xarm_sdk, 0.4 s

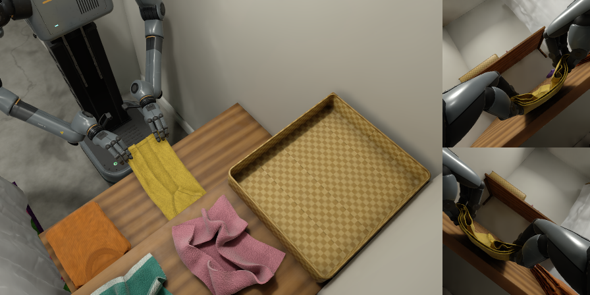R 496 -116 844, 77 13 -62, 61 11 78, 0, tips 16 38 124, 24 53 126, 6 51 125, -13 47 120. L 497 27 838, 76 -16 -64, -62 14 -77, 0, tips 17 -35 125, 24 -53 126, 6 -51 127, -13 -48 121. Base. Camera 1175 -258 2010, -37 33 -87, 64 77 2
right.set_servo_cartesian([496.2, -116.1, 843.8, 128.4, 0.0, 99.7])
right.set_gripper_position(0)
right.move_thumb(16.1, 37.6, 123.9)
right.move_index(24.0, 52.7, 125.6)
right.move_middle(5.6, 51.0, 124.6)
right.move_ring(-12.6, 47.4, 120.5)
left.set_servo_cartesian([496.7, 26.6, 837.8, -129.5, 0.5, -102.2])
left.set_gripper_position(2)
left.move_thumb(16.7, -35.4, 125.0)
left.move_index(24.0, -53.2, 125.7)
left.move_middle(5.6, -51.1, 126.6)
left.move_ring(-12.6, -48.1, 121.4)
base.move(0.0, 0.0, 0.0)

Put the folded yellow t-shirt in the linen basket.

right.set_servo_cartesian([477.6, -116.5, 881.0, 134.5, -1.1, 99.7])
right.set_gripper_position(5)
right.move_thumb(19.4, 58.8, 116.0)
right.move_index(22.9, 37.7, 119.6)
right.move_middle(5.6, 45.9, 122.0)
right.move_ring(-12.1, 47.4, 120.5)
left.set_servo_cartesian([477.6, 26.3, 873.7, -135.5, -1.2, -102.2])
left.set_gripper_position(0)
left.move_thumb(19.6, -61.6, 115.2)
left.move_index(22.9, -37.5, 119.2)
left.move_middle(5.6, -41.7, 122.1)
left.move_ring(-12.2, -48.1, 121.4)
base.move(0.1, 0.0, 0.0)
